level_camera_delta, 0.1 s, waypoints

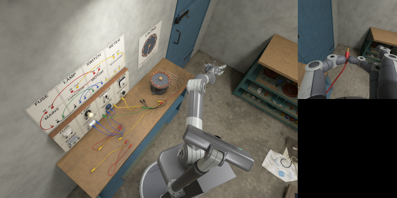R 673 1279 1178, 42 37 83, 90 -9 -42, 4, tips 0 -16 160, 30 93 177, 0 11 161, -30 93 177. Base. Camera 2381, 6 85 53, 100 -7 0

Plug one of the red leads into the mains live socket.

R500500502499500500496t500510493i500498501m500487493r500500500 B500500500
